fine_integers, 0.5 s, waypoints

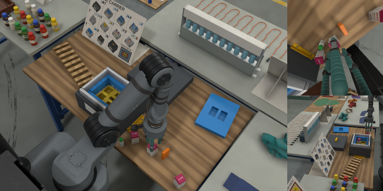R 433 -62 98, 0 1 -100, -3 -100 -1, 48. Base. Camera -87 -429 1345, 45 38 -81, 66 -75 2
43288,-6210,9802,-31329,420,-69,4847,0,0,0

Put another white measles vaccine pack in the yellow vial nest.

43172,-6238,6624,-31440,272,31,4847,0,0,0
